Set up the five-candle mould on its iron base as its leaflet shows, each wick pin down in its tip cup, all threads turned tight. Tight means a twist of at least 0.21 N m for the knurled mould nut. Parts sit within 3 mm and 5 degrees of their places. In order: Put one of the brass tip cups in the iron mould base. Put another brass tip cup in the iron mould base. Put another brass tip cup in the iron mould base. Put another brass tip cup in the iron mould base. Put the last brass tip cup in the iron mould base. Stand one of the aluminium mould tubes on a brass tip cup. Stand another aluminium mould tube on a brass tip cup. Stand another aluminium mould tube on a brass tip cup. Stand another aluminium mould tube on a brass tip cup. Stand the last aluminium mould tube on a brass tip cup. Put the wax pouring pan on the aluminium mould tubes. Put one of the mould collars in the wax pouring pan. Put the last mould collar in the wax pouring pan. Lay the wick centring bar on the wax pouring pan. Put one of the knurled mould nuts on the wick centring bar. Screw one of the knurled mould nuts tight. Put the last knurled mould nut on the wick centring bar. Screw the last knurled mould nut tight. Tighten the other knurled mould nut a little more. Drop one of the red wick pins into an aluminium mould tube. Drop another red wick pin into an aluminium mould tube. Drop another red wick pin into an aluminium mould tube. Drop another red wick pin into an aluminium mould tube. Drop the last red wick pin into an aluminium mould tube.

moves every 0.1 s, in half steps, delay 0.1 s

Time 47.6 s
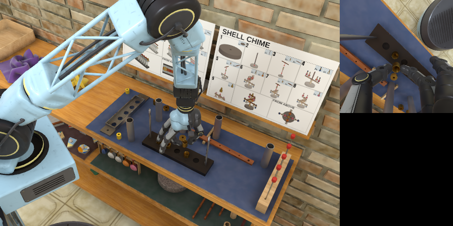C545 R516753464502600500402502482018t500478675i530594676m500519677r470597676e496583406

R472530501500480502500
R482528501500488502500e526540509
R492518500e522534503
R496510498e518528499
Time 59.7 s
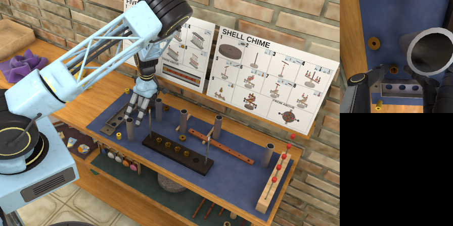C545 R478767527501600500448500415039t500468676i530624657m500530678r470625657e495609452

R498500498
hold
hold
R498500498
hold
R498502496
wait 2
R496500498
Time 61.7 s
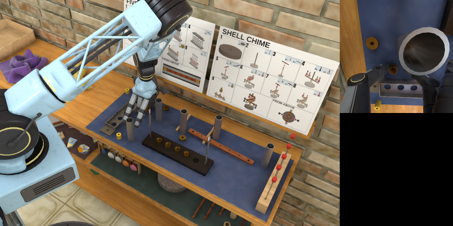C545 R477767526501600500448500415039t500468676i530624657m500530678r470625657e495608452

R496500496
hold
hold
R498502498
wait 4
R496500496
hold
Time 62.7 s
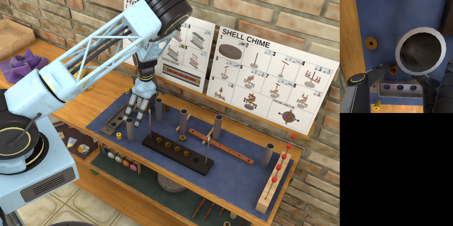C545 R477767525501600500448500415039t500468676i530624657m500530678r470625657e495608452

hold
hold
R498502498
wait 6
R498494498t500502500m500498500
R498486500t500505498i500498501m500493498r500498502
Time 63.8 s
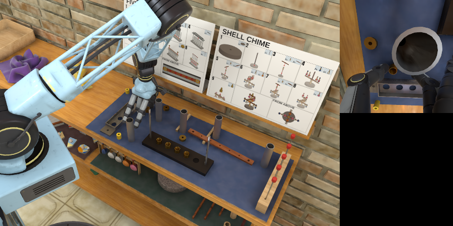C545 R477767525501600500448500415039t500468676i530625657m500530678r470625657e495608452

R498476500498498496500t500509497i500495505m500487496r500494505
R498470502496494492500t500501500i500501499m500500501r500499500
R498466504493490488500t500498501m500504502r500501499
R498470504491488484500
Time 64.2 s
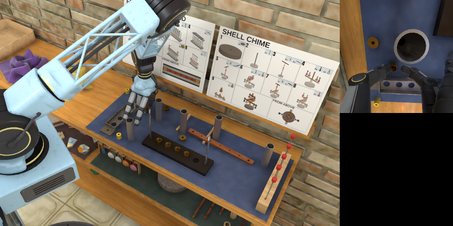C545 R477763525503600498449500414024t500474674i530622660m500521676r470621660e493604452

R496482506491488482500
R494494506491490484500m500501500
R496502504493494490500
R498506502496498494500
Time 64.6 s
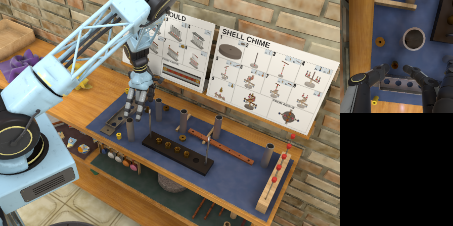C545 R477759526514599494457500410034t500470676i530625657m500528678r470625657e486599458

hold
hold
hold
hold
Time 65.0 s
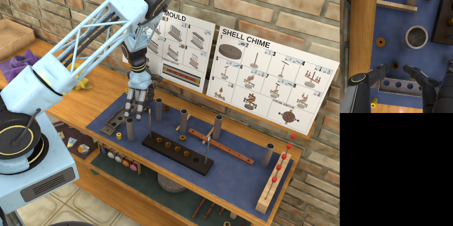C545 R477759527516598492457500410034t500470676i530625657m500528678r470624657e484600460

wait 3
R498508500
R496516502502500500500
R494528504
R494534502
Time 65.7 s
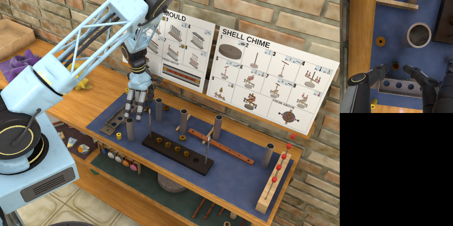C545 R477761527516598493457500410034t500470676i530625657m500528678r470624657e484601461

R496530500e518542509
R498522500e518536505
hold
hold
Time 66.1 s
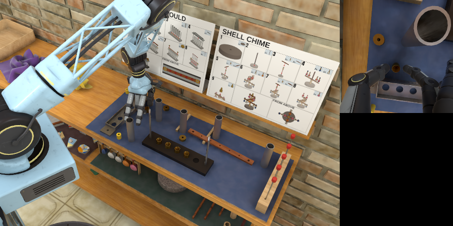C545 R476766528516598492457500410034t500470676i530625657m500528678r470624657e486605463

hold
hold
R498502498t500502500m500498500
R498504500t500505500m500494500
Rt500508500m500491500
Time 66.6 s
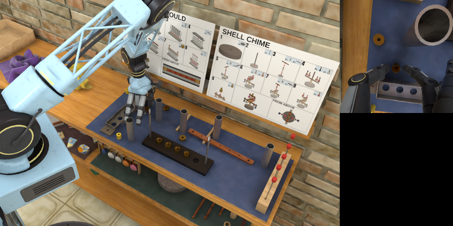C545 R476767528516598493457500410033t500471676i530625657m500527678r470624657e486606463

Rt500511500m500489500
Rt500502500i500499500m500497499
Rt500505498i500496503m500491496r500497503
Rt500509496i500493506m500484493r500493506
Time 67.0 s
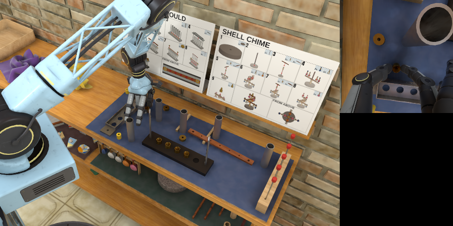C545 R476767528516598493457500410021t500477676i530624657m500521679r470624657e486606464

R498500498t500512495i500492506m500480492r500493506
R498492498i500492506r500492506
R498482498t500513495i500492506r500492506
R500464492i500492505r500492506
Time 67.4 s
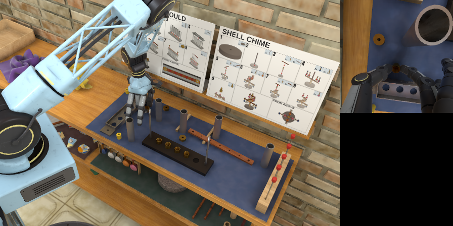C545 R476766528516598493457500410018t500478675i530615664m500519677r470616664e485605463

R501444484500502500500i500492505r500492505
R505424474498504500500i500492505r500492505
R506410466498506502500i500492504r500493504
R506404458498508502500i500493504r500493504e505446436
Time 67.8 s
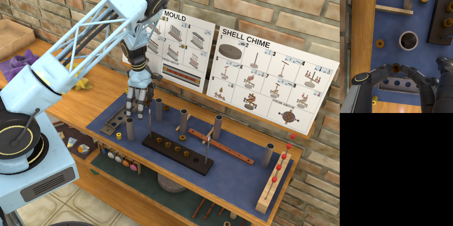C545 R477753524516598492456500410018t500478675i530606670m500519677r470606671e484596458

R510404451496512502500i500493504r500494503e503448434
R511408445496518502500i500495503r500495503e499450434
R517414441496522502500i500494503r500496502e497452432
R527426433498524502500r500496502e498460430
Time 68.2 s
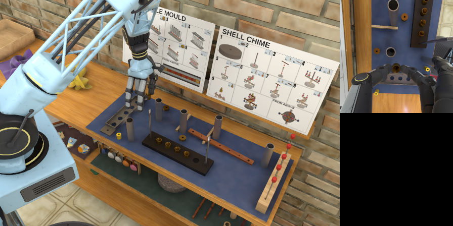C545 R480734514514598489447499415018t500478675i530598674m500519677r470600674e482581443

R538440424498526502500e502468430
R550462419498526502500e511482435
R562480419498524500500e519496441
R568500420498520500500
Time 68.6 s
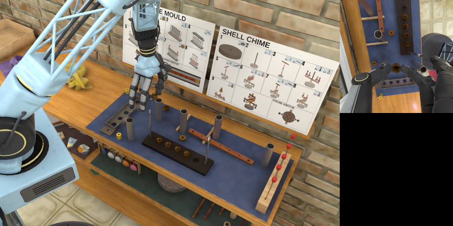C545 R489723499511598487433498426018t500478675i530595676m500519677r470597676e479570428

R570516422498518500500
R568532424500518500500
R564544427500518498500
R560554427500516498500
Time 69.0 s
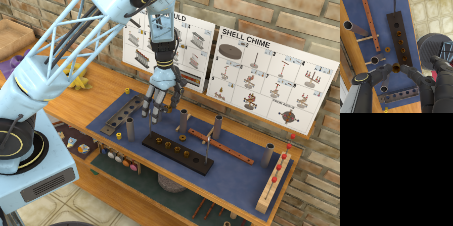C545 R504727483509598485423497436018t500478675i530595676m500519677r470597676e482570417

R556560427500514498500
R554564427502514498500
R553564431502514496500e549552479
R551566433502514496500e551558481
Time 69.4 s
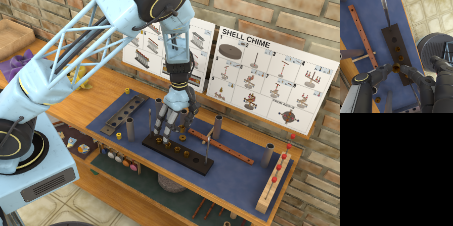C545 R514738471508598485418498443018t500478675i530595676m500519677r470597676e489575412

R551568435500514498500
R547568442500512498500
R540564454500510498500
R525552471500508496500
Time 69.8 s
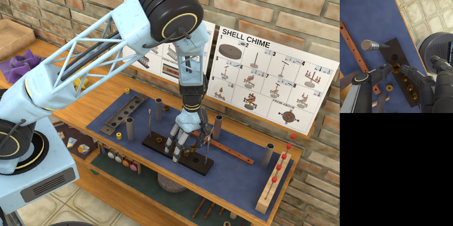C545 R526753456507598484412499452018t500478675i530595676m500519677r470597676e497585407

R513536483
R502520494
R500508498
R498504500
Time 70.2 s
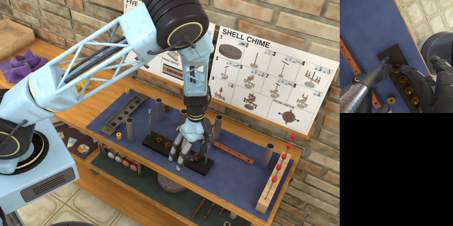C545 R529760453508598484411500455018t500478675i530595676m500519677r470597676e501590408

R498502500502500500500
hold
hold
hold
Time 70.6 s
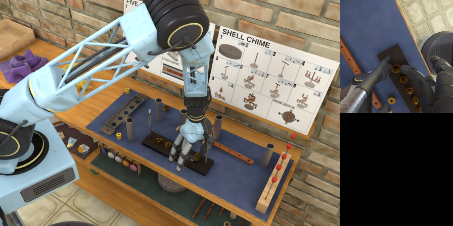C545 R530760453508599485411500455018t500478675i530595676m500519677r470597676e501590408

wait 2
R496502498
R494504500502500498500
R494506500502500496500
R494506500504500496500
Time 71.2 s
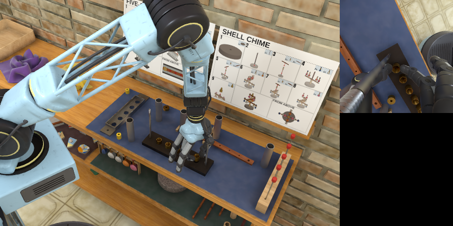C545 R529761453508599485411501455018t500478675i530595676m500519677r470597676e501590408

R496506500
R498506498502500498500
R498506498
R498506500
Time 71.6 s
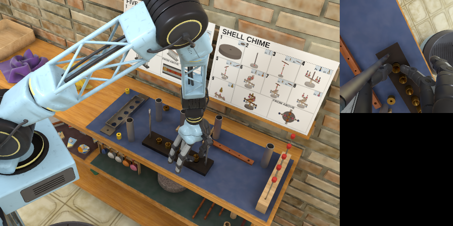C545 R529762453510599487411503455018t500478675i530595676m500519677r470597676e500590409

hold
R500504500
hold
R496502498
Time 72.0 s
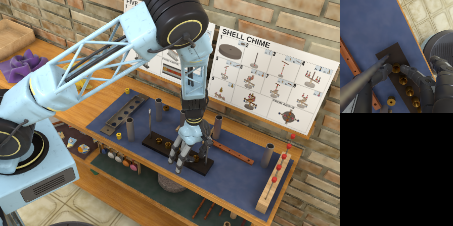C545 R529763454510599487411503455018t500478675i530595676m500519677r470597676e501590410

hold
R494500498
R496502500
R498502502
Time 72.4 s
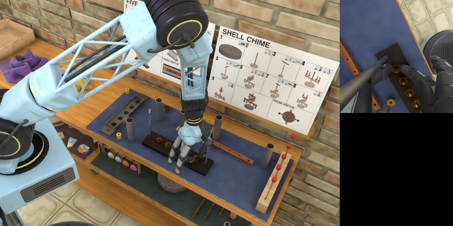C545 R529763453510599487411503455018t500478675i530595676m500519677r470597676e501590410

R500502502
R502500500
R500502498
R498502496
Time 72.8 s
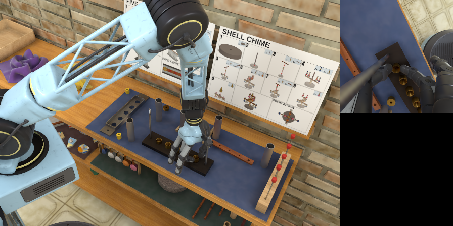C545 R529763454510599487411503455018t500478675i530595676m500519677r470597676e501591410

R494502496
R494502498
hold
R498502502
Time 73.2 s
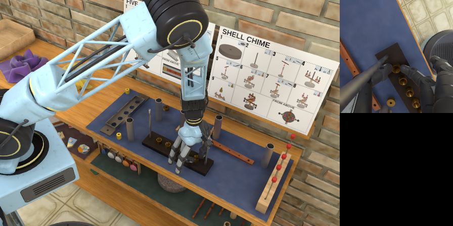C545 R529763453510599487411503455018t500478675i530595676m500519677r470597676e501590410

hold
R498502500
R498502498
hold
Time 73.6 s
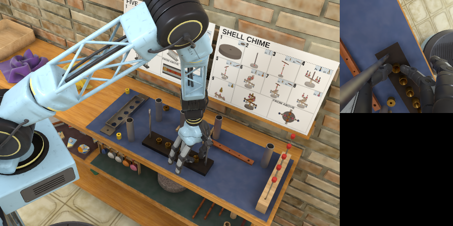C545 R529763454510599487411503455018t500478675i530595676m500519677r470597676e501591410

hold
R498502500t500507498m500491497r500499500
Rt500501500m500499500r500501500
Rt500499500m500501500r500501500
R498498498
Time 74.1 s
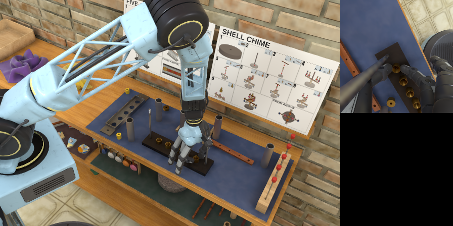C545 R529764454510599487411503455020t500477676i530595676m500520678r470597676e501591411

R498492498t500499499m500500499r500499500
R496482500t500499499m500500499
R490464508500502500500t500495500i500502499m500505500r500501499
R483446521502506500500t500491501i500514493m500510501r500515492
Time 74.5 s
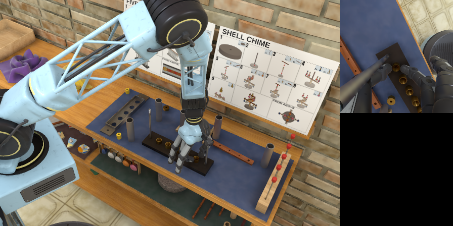C545 R529761454510599487411503455021t500476675i530595676m500521677r470596676e500590410

R478432539504512500500t500491501i500520489m500510501r500517490e486476491
R477428555504516502500r500520486
R488430573506520504500t500496500i500516489m500504500r500515488
R498436584508522506500i500512491r500512491
